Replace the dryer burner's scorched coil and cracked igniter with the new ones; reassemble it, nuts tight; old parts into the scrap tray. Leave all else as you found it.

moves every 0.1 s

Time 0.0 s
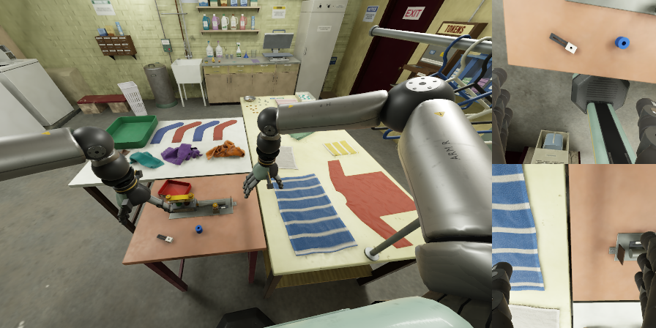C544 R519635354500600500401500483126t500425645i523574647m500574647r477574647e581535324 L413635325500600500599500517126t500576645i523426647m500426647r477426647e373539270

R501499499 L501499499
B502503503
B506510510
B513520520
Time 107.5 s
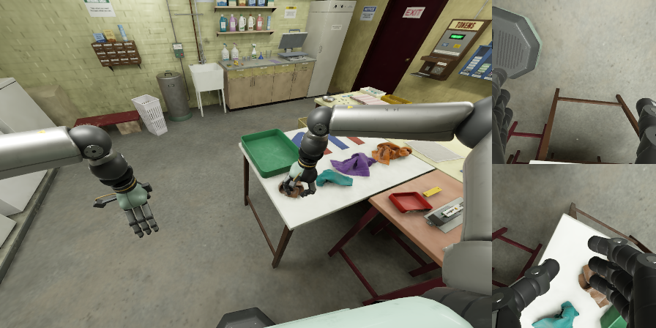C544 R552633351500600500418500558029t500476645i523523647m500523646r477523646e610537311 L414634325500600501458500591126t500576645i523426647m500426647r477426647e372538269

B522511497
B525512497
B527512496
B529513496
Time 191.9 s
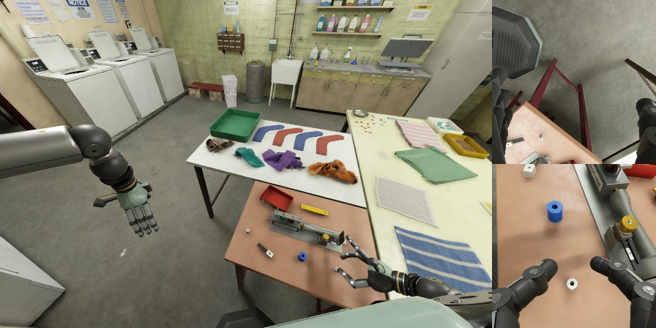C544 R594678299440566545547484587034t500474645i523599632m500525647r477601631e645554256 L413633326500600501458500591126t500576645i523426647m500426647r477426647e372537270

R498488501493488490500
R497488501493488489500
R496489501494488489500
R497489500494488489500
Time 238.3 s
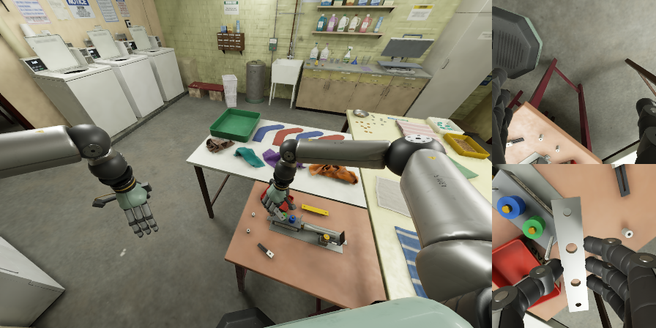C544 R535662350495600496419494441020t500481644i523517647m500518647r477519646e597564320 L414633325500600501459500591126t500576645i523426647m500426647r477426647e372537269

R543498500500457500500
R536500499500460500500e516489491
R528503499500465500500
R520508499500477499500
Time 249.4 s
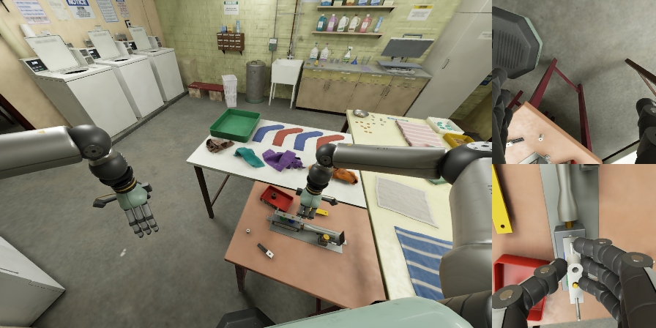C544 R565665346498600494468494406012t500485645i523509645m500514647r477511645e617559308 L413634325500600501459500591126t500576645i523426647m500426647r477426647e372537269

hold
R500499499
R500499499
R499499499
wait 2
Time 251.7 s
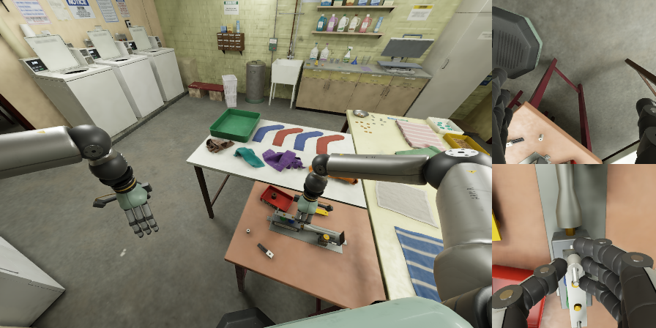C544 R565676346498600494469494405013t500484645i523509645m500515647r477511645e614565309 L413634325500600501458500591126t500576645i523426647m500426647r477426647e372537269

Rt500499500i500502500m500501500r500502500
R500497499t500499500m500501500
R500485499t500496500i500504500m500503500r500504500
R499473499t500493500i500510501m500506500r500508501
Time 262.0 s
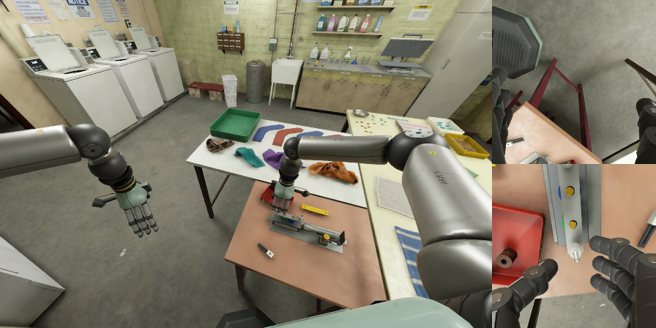C544 R541663355498600494468494406038t500473645i523525647m500528647r477526647e597560321 L414633325500600501459500591126t500576645i523426647m500426647r477426647e372537269

R523491504i500504500r500504500
R532497507
R536501508
R542503509
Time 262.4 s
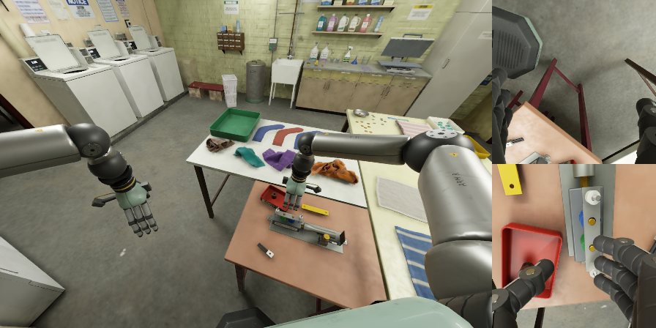C544 R555662359498600494468494406041t500470645i523528646m500529647r477528647e604558317 L414633325500600501459500591126t500576645i523426647m500426647r477426647e372537268

R546507509
R546516509e511504492
R542525509
R538531508
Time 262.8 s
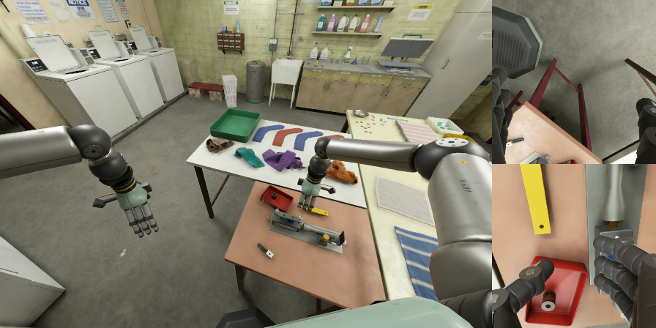C544 R574672364498600494468493406041t500470645i523528646m500529647r477528647e609561314 L413634325500600501458500591126t500576645i523426647m500426647r477426647e372537269

R536534507
R534534507
R533533507
R528527505
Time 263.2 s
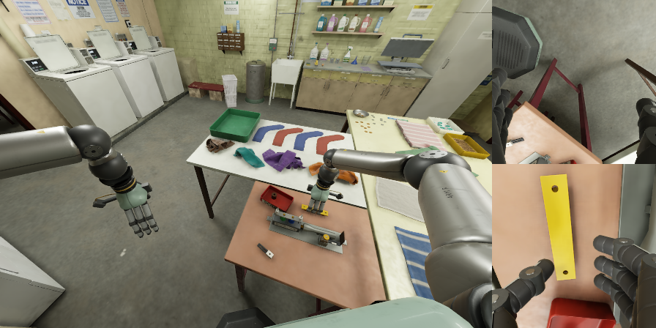C544 R589686367498600493468493406041t500470645i523528646m500529647r477528647e608569313 L413633325500600501459500591126t500576645i523426647m500426647r477426647e372537269

R520518503
R511509501
hold
R499499499
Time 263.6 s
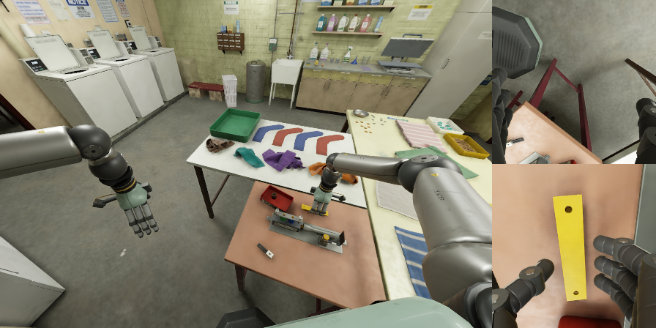C544 R593690368498600494468493406041t500470645i523528646m500529647r477528647e607572313 L413633325500600501459500591126t500576645i523426647m500426647r477426647e372537269

hold
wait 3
R499498499
hold
R499499499
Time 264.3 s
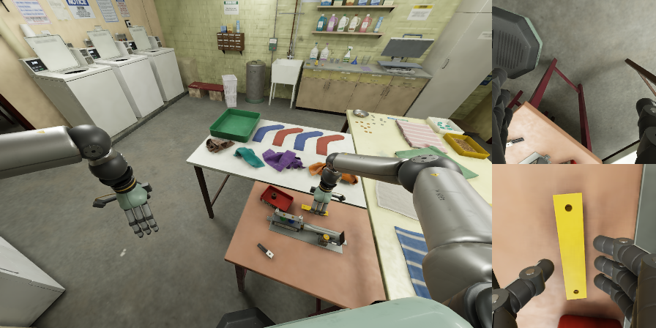C544 R592690368498600494468494406041t500470645i523528646m500529647r477528647e607572313 L413633325500600501459500591126t500576645i523426647m500426647r477426647e372537269

hold
hold
R500504499
R500510498
R500512498
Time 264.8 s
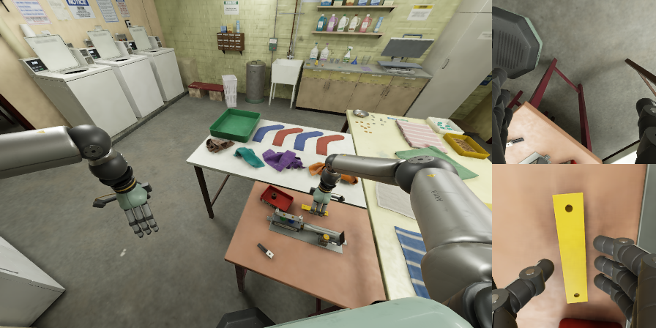C544 R592692368498600494468494406041t500470645i523528646m500529647r477528647e606574314 L413633325500600501459500591126t500576645i523426647m500426647r477426647e372537269

R500511498
hold
R500501498
hold
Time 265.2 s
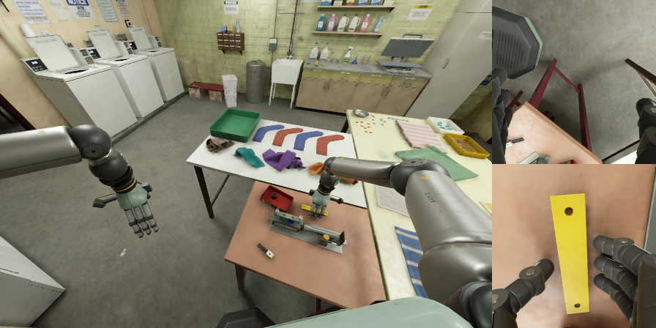C544 R593695368498600494468494406041t500470645i523528646m500529647r477528647e605576314 L413633325500600500459500591126t500576645i523426647m500426647r477426647e372537269

hold
Rt500502500i500499500m500498500r500498500
Rt500505500i500495500m500494500r500495500
Rt500508500i500492500m500491500
Rt500505500i500495500m500494500r500495500
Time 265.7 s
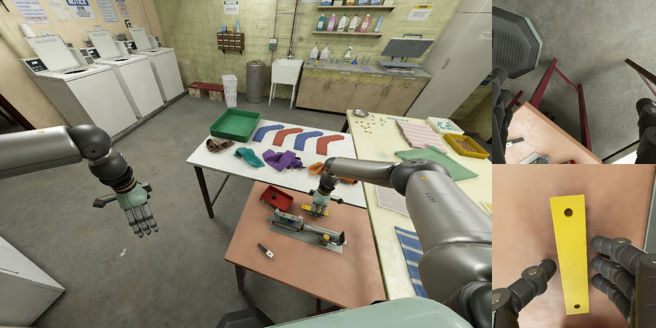C544 R593696368498600494468494406033t500474645i523524646m500524647r477525647e605576314 L413633325500600501458500591126t500576645i523426647m500426647r477426647e372537269

Rt500505500i500495500m500494500r500495500
Rt500505500i500496500r500495500
Rt500502500i500499500m500498500r500499500
Rt500504498i500499499m500497498r500499499
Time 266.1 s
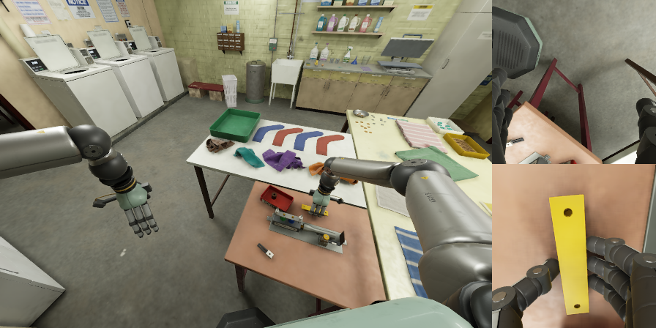C544 R593696368498600494468494406026t500477645i523520647m500520647r477521647e605576314 L413633325500600501459500591126t500576645i523426647m500426647r477426647e372537269

Rt500508497i500497499m500496498r500498499
Rr500497499
R500498499t500508498i500496499m500495499r500496499
R500494499
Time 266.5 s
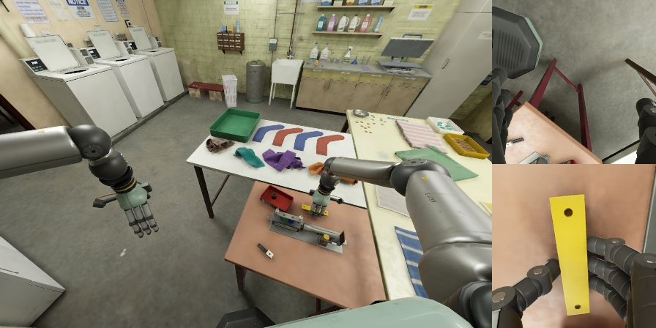C544 R593695368498600494468494406024t500479644i523520646m500520647r477520646e605576314 L413633325500600501459500591126t500576645i523426647m500426647r477426647e372537269

R499490499
R499487499
R500486499
R501490499
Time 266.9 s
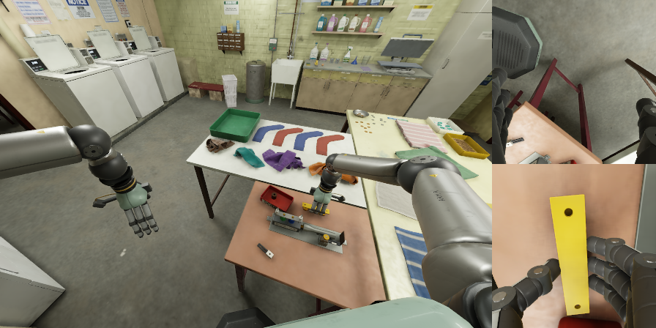C544 R593690368498600494468494406024t500479645i523520646m500520647r477520646e607573313 L413633325500600501459500591126t500576645i523426647m500426647r477426647e372537269

R500495499500499500500
hold
hold
R496491497
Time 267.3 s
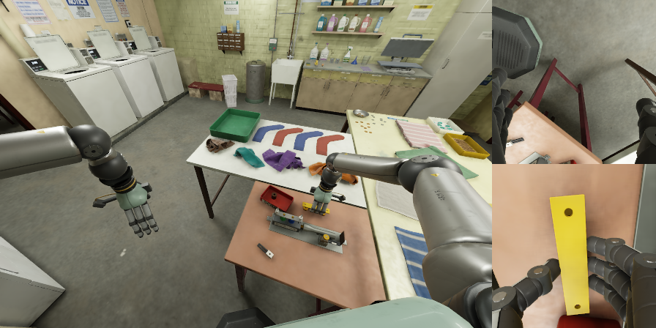C544 R592690368498600494468494405024t500478645i523520646m500520647r477520646e607572313 L413633325500600500458500591126t500576645i523426647m500426647r477426647e372537269

R492482495
R490478494
R488477494e504485498
R485471492e505482498
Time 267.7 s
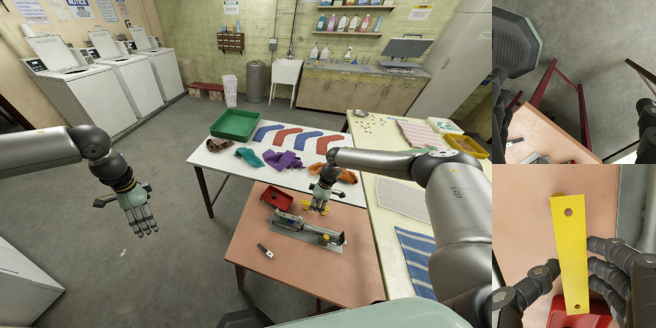C544 R588680366498600494468494405024t500478645i523520646m500520647r477520646e610567312 L413633325500600501459500591126t500576645i523426647m500426647r477426647e372537269

R480465491
R475462488
R471464485
R463474483500501500500
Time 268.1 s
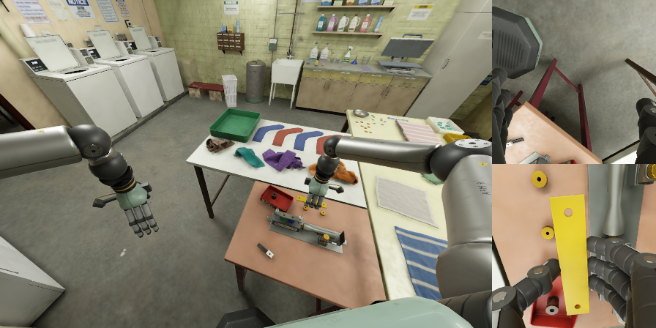C544 R576665361498600495468494405024t500478645i523520646m500520647r477520646e614559310 L413633325500600500459500591126t500576645i523426647m500426647r477426647e372537269

R457483481
R459493481
R461497483e485499512
R467500485
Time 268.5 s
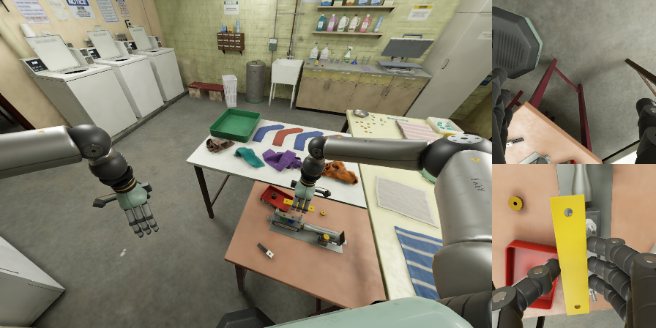C544 R559663353499600495467494406024t500478645i523520646m500520647r477520646e611558313 L414633325500600500459500591126t500576645i523426647m500426647r477426647e372537269

R473503487
R483509491
R489514494
R495510496
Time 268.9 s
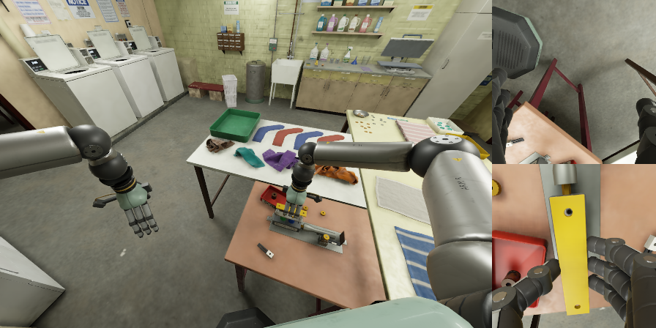C544 R552667350498600494468494406024t500478645i523520646m500520647r477520646e607560315 L414633325500600501459500591126t500576645i523426647m500426647r477426647e372537269

R499503498
hold
hold
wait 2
R500502499
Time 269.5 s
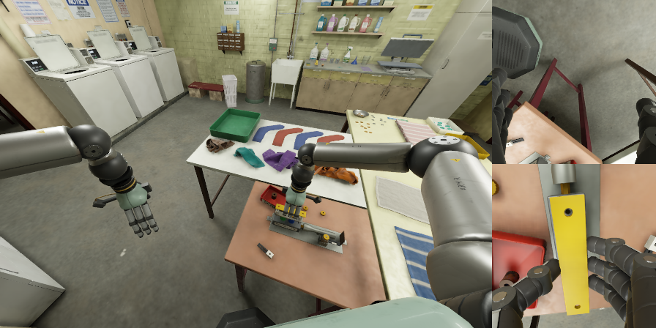C544 R552667350498600494468494406024t500478645i523520646m500520647r477520646e606561315 L414633325500600501459500591126t500576645i523426647m500426647r477426647e372537269

R500505499
R500507499
R500508499
R501510499
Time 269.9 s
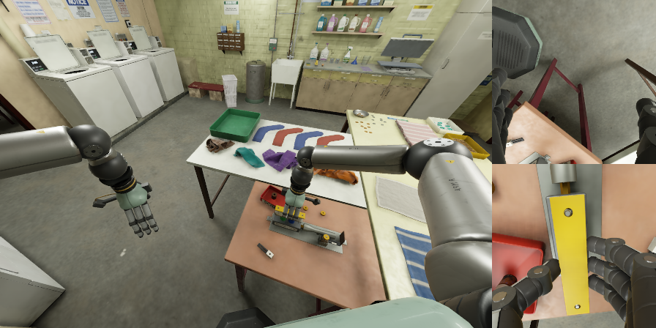C544 R552671350498600494468494406024t500478645i523520646m500520647r477520646e606563316 L414633325500600501458500591126t500576645i523426647m500426647r477426647e372537269

R501512499
R500508499
R500502499
hold
hold
